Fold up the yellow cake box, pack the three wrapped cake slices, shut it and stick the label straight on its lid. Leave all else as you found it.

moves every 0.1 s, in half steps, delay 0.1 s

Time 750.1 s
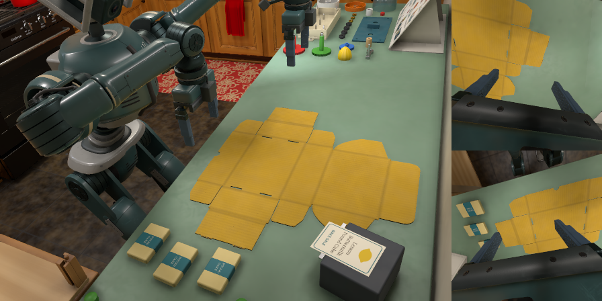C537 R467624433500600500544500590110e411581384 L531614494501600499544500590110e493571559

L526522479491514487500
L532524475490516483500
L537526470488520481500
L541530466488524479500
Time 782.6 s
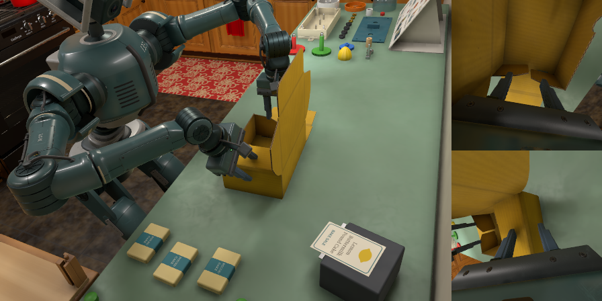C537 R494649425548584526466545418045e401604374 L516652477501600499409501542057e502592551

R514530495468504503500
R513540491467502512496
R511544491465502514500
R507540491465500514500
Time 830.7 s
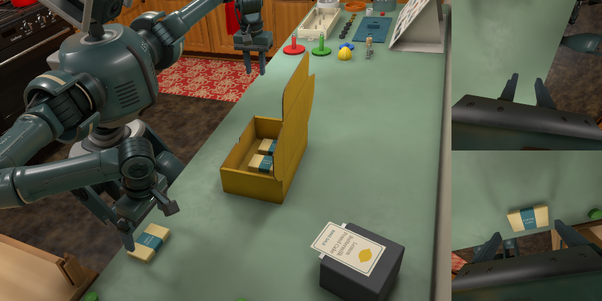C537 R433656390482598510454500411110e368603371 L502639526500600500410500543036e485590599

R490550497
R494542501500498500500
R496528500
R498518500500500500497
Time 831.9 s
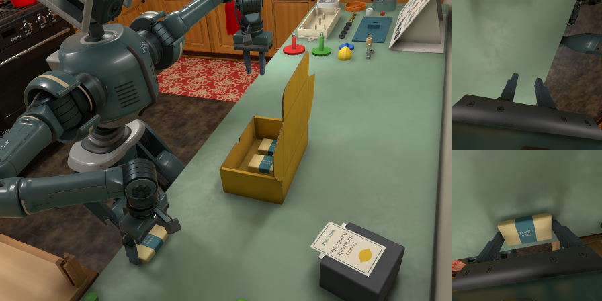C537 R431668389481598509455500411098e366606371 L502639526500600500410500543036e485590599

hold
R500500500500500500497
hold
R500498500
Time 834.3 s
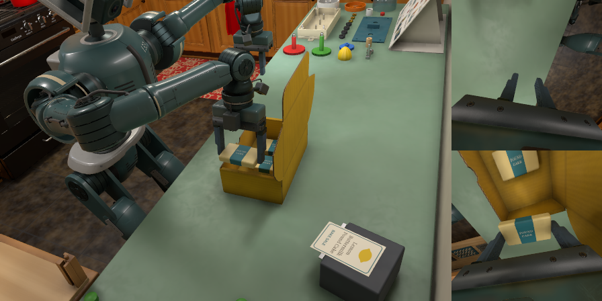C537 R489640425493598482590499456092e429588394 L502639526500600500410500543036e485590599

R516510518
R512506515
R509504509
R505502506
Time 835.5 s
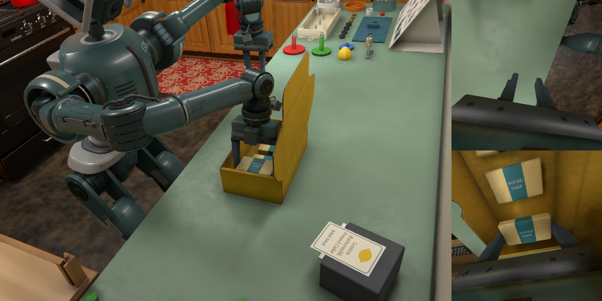C537 R496657430491598481592500460092e437595400 L502639526500600500410500543036e485590599

R500544500
R500528502
R498518502500500500510
R500508500500500500509
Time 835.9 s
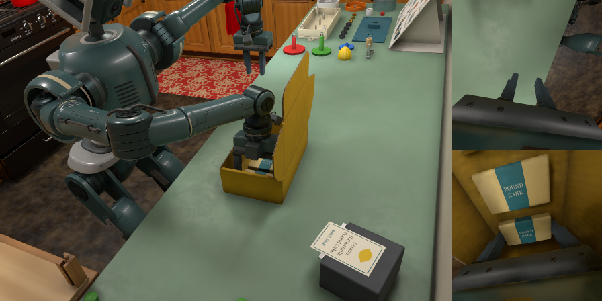C537 R496667430492598481592500460092e438600399 L502639526500600500410500543036e485590599

hold
hold
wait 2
R500488500 L516460480496500502500
R500472500 L532422458492500505500
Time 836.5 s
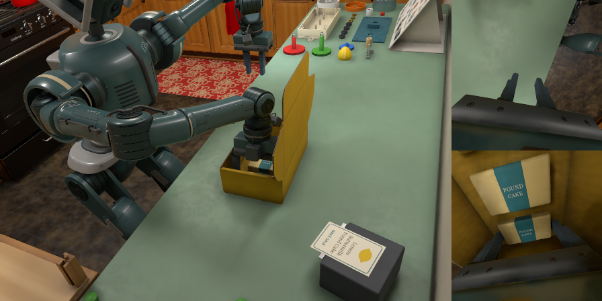C537 R496667430492598481592500460101e438601399 L502639526500600500410500543036e485590599

R500446498 L542414443488498505500
R500422500 L548424437486498505500
R498410502 L551432434486498505500e519462436
R490410497498498498500 L555436430488500505500e519464430
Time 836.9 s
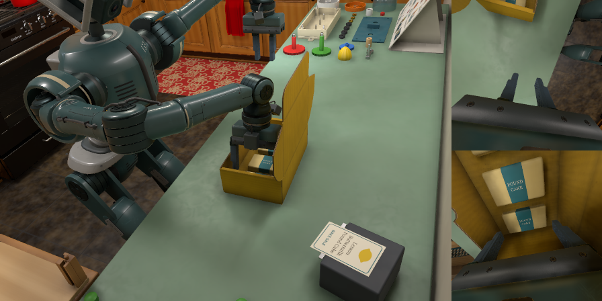C537 R495656430492598481592500460101e437595399 L511622515496600492409500542036e489583589

R465418472495496488500 L557442426488500503500e520472423
R442422448494490477460 L558448422486498505500e520478418
R440418442505478475460 L560456419486498505500
R452406447520468480460 L562468417485498506500
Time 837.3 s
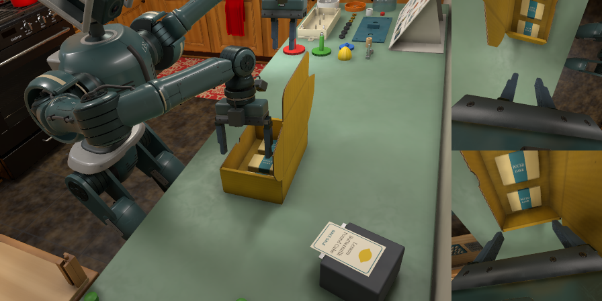C537 R488637424502597478593490464097e426586392 L523609499492598483409500541036e493576572

R483400452535468486460 L560496417485498506500
R515400454545474491460 L550518422488498503500
R543416453546492497466 L531528449492498501500
R561434453541508504500 L510528479496498500500
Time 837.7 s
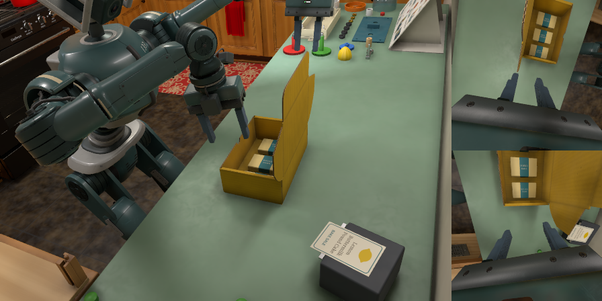C537 R484615413516599504597484482061e409585382 L536607481488596473409499541036e497577551

R570458458531518507500 L500522496
R568486463519524510500 L500516498
R565502463513526513500 L500512498
R546514477507520509500 L500510498
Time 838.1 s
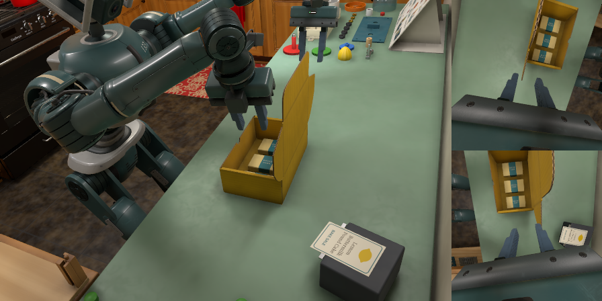C537 R498605403514595526595495469036e421584389 L536611478488595472408500540036e498579550

R522526498 L500508500
R507528505 L498504500
R503522506
R502514504
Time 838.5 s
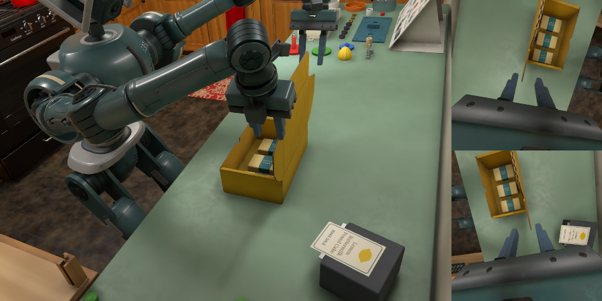C537 R504610401512595529592500461036e427585394 L536613478488595472408500540036e498580550

R502508502
R502504502
hold
R500502500
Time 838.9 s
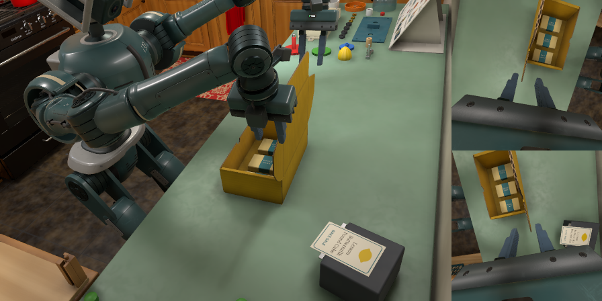C537 R504612402512595528592500460036e427586393 L536613478488595472408500540036e499580550

hold
R500500500500500500490 L500500498500500500491
R504514504502500502500 L501514494502500502500
R511534509503500506500 L503534488503500506500
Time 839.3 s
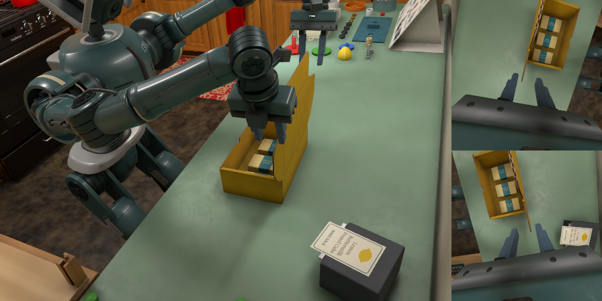C537 R504612402512595528592500460032e427586393 L536613478488595472408500540033e499580550

R511546511e508512501 L502546484503500506500
R507544513500500502474 L499546486500500502474
R503532510 L493534489500500500500
R501524508 L495522494
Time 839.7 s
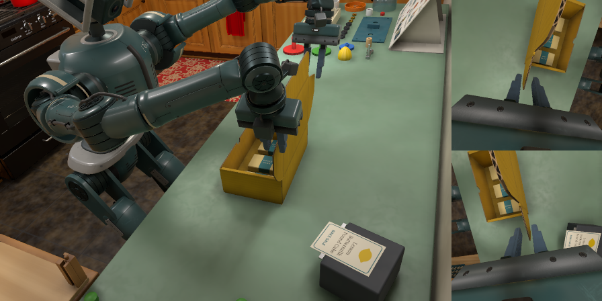C537 R506619404509595529592503461021e428589393 L537621475485595473408496540022e500584548

R500514504 L498514496
L498508498
hold
hold
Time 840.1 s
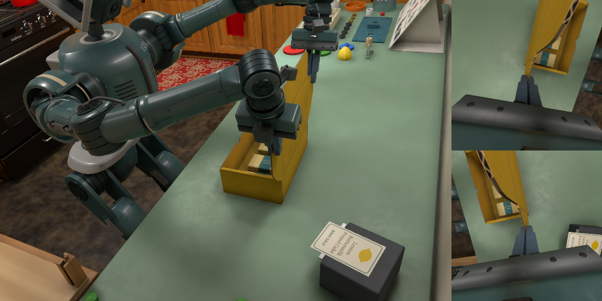C537 R506623405510595529592502460002e428590392 L536624474486595473408497540002e500585548

R495510507500520502500 L492508499502480502500
R485510512500550500500 L482508502502450500500e492480543
R480510518500566500500 L474508503502434500500e487472552
R482510520500570500500 L472508501502430500500
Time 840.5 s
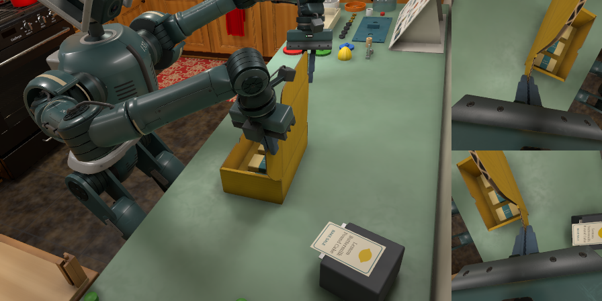C537 R504622406518595525579501439002e423590388 L533624475494595470401499517002e500583553

R486510524500570502500 L474506497502428502500
R488510523500570502500 L475506493502428504500
R493510525500570502500 L477506488502430504500
R495510527500570502500 L478506486502430504500
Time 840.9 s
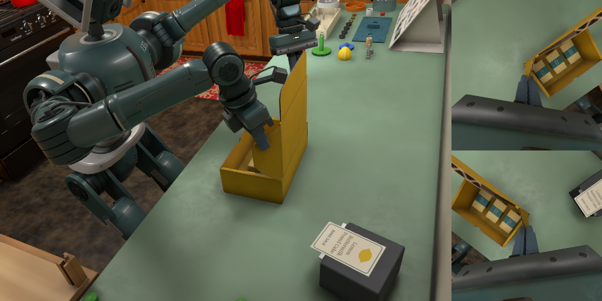C537 R501622411528595512537500407002e415587384 L528624474511595471407500464002e496576560

R497510526500570504500 L480506484502428504500e481460468
R501510528500570504500 L480508482502428504500e477458456
R505510526500570504500 L484508480502430504500
R507510525500568502500e528470533 L486508479502430504500
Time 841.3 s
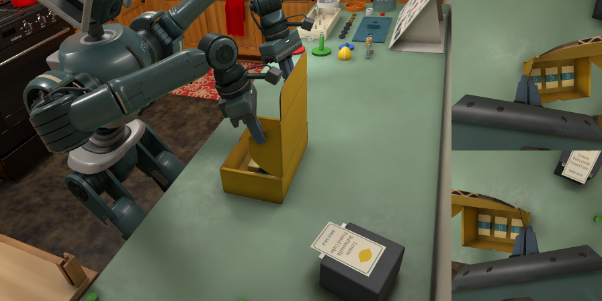C537 R500622416530595496484500401002e415582386 L524624471525595481438500421002e492568555

R498514520497548492500 L483512488497450494500
R484522516490520479500 L476518503490480481500
R473528515487504471500 L471524511487496471500
R469532515485500467500 L471528513487498467500
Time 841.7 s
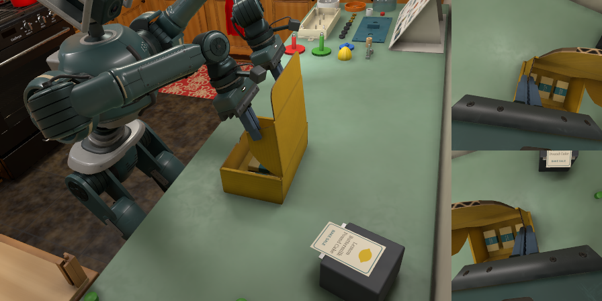C537 R499623420536592483457500410002e415577388 L520625469538592486463501407002e487561550

R471534513485500467500 L471530513485498467500
R473536513485500467500 L473532513487500467500e486484501
R477536510487500471500 L477532512489500471500e506504495
R481532508489500475500 L481530510489500475524e513512489
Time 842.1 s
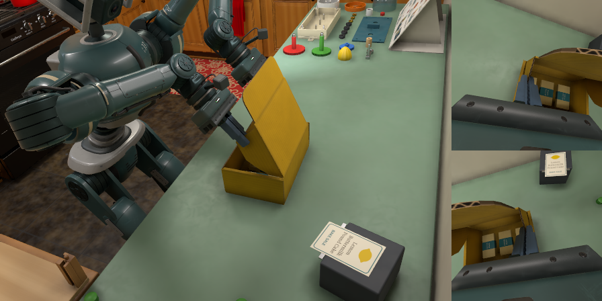C537 R492629423563572471457501410002e407579383 L513631473564572474463499407002e482556553

R486524505492500485500 L486520505492500485500
R494514503 L494510501
hold
R498506502502500504500
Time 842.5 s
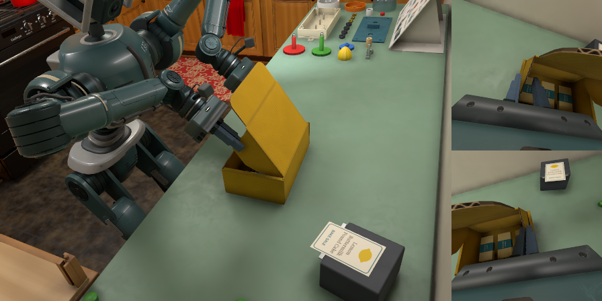C537 R490632424571563468458502409002e407581382 L511634473571564470463498407026e484557551

hold
hold
L481482512
L459456526
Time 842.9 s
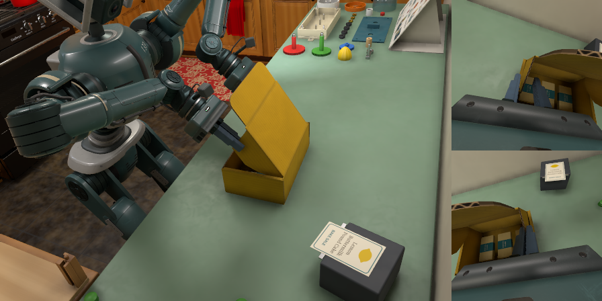C537 R490632424571563468458502409002e407581382 L511634473571564471463498407026e484557551

L463456530490502515500
L487474526474502539500e504524612
L507484525465504552500e512554631
R500506500 L515486527461504554500e511574628
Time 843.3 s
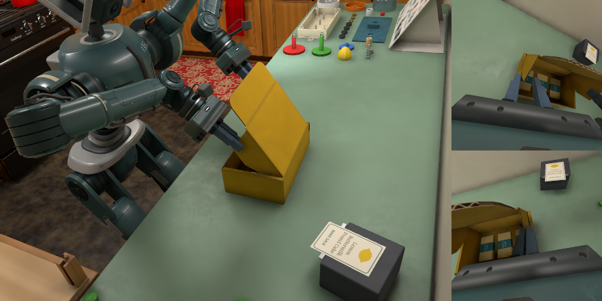C537 R489632424571563468458502409002e407581382 L504626480558572461464480409026e481557567

L517488528461504554500e508586614
L517490528463504554500e502588596
L517490528463504554500e498590579
L517488526461504552500e495586565
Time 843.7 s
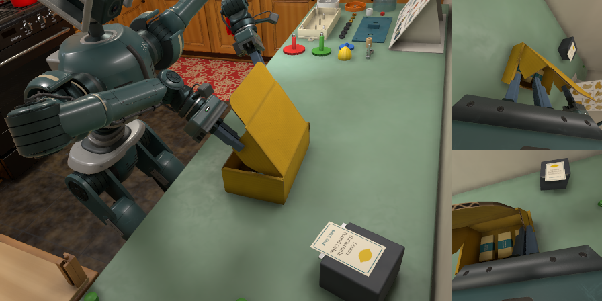C537 R490632424571563468458502409002e406581382 L508623486525575438478442421026e483575592

L514488521463504552500
L512486515465504554500
L509486505468504558500
L506484497474502561500
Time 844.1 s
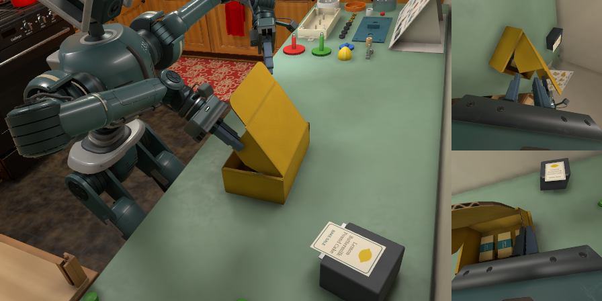C537 R490632424571563468458502409002e406581382 L511620490495559419506419441026e482591602

L503480488478502563500
L500478480478504563500
L499478476478504563500
L499478476478502563500
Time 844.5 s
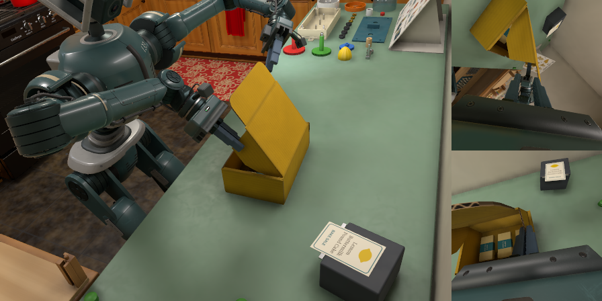C537 R490632424571563468458502409002e406581382 L511616487471535411543422455026e486597600

L499480476478502563500
L497484476478502561500e516522482
L492486467482502544500
L485490453492500523500
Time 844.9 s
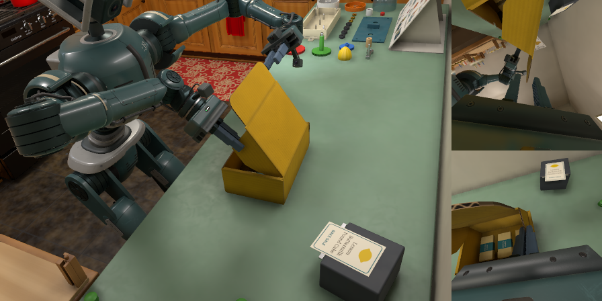C537 R490632424571563468458502409002e407581382 L511612482461505408574443465026e491602595

L478494444
L476498442500500502474
L484500459
L492500483
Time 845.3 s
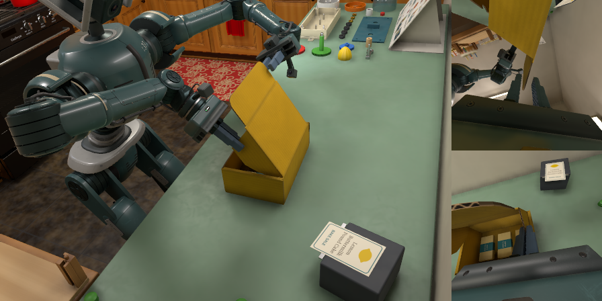C537 R490632424571563468458502409002e407581382 L506611470460501408578447466018e495603588

hold
hold
hold
hold
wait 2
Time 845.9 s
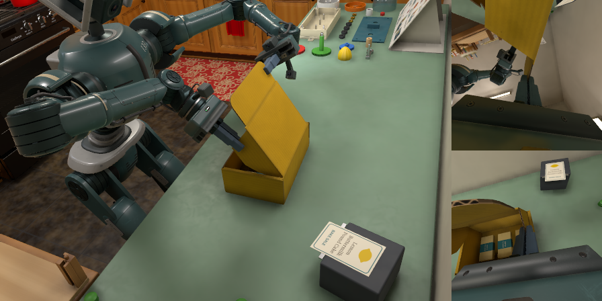C537 R490632424571563468458502409002e407581382 L506611469460501408577447466002e496603587

hold
R500506500502500504524
hold
hold
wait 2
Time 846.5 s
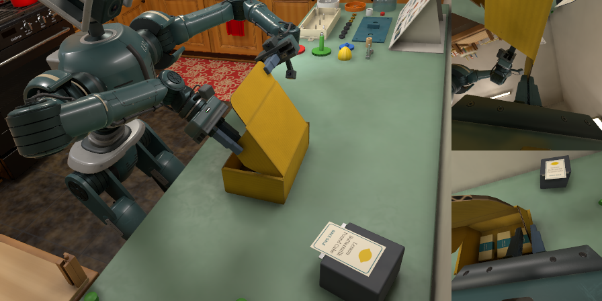C537 R489633424570564469458502409017e407581382 L506611469460501408578447466002e496603587

hold
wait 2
R496496502
R483484508
R469472513
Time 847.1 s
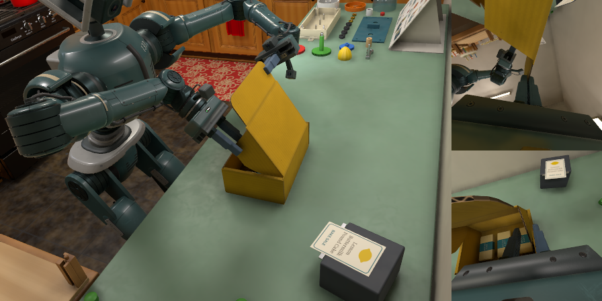C537 R489633424570564469458502409026e406581382 L506611469460501408578447466002e496603587

R465468516
R466472500505500508540 L496506502495500490500
R465478451525494530540 L483520510482498460500
R473482414543490546540 L471534515471498433500
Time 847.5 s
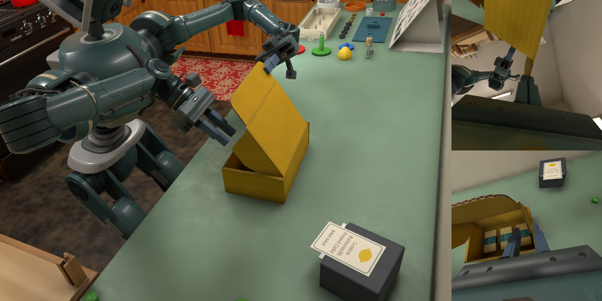C537 R482626426569566470458502409026e401578381 L505611469460501408576444466002e495603587

R497490410543490548534 L469542515466498421500
R531502428533490545500 L471546515465498419500e486536524
R567516449520492540500 L477548514465500417500e486534522
R591524464510494535500 L479546512465500419500e489536513
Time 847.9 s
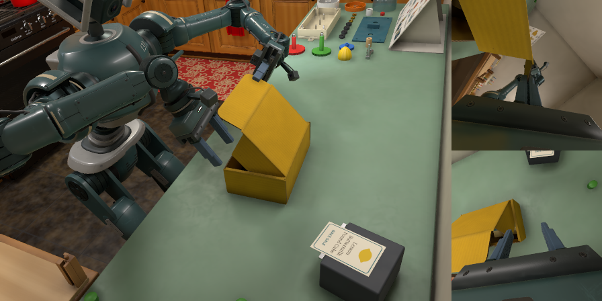C537 R481624408542591497461515409062e391584376 L498619472461500408535407485002e493611593

R596526474503496530500 L485544510468500425500
R590526478501498526500 L488540505471500431500
R582526499500498522500 L492538503473500430500
R579528528498498520500 L498540502470500429500
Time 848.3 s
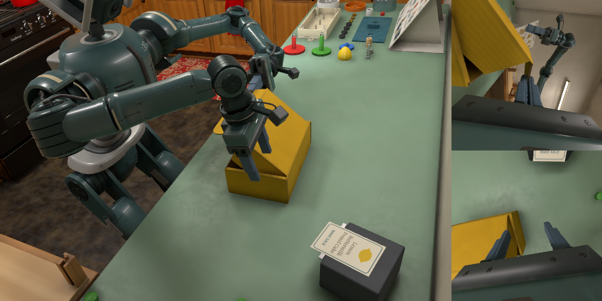C537 R501629402519598504461511408069e416584386 L495628474461500408480402508002e491619595

R573528561494498517500 L506532499471500431500
R563528586494500515500 L510522497473500434500
R554534593493500511500 L514514495473500436500e503518490
R548542590493500509500 L515512494475500438500
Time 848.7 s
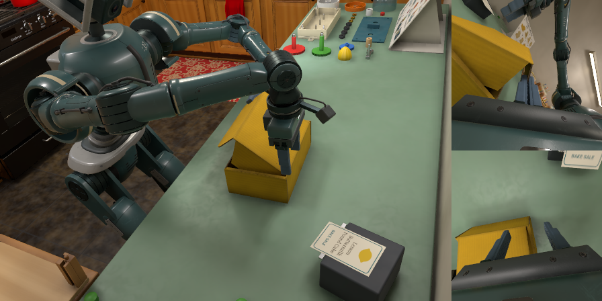C537 R515635411506600504462506408069e439588405 L495635474461500408440424525002e490626594

R536560573 L512508495483498456500
R522580556498500502500 L506504497
R506576534 L496492500508500521500
R492558519 L488480503524500558500
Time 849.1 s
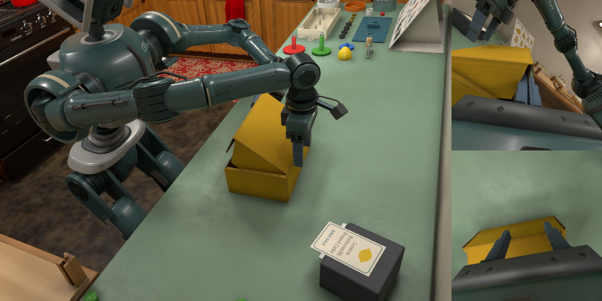C537 R524649431500600500461500408069e449596421 L498637473461500408417455534002e490629592

R489532507 L488468505535500581500
R494510501 L492460503537502589500
L500456500535502585500e506456503
L506460497532500573522e508458497
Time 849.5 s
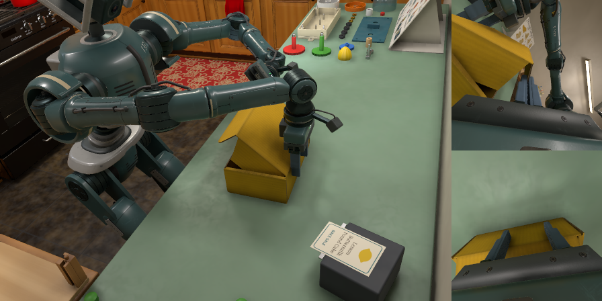C537 R522657433500600500461500408069e448599418 L496631474461500408455413519002e490622594

L508472497521500548500
R500502500
L500498500500502504500
hold
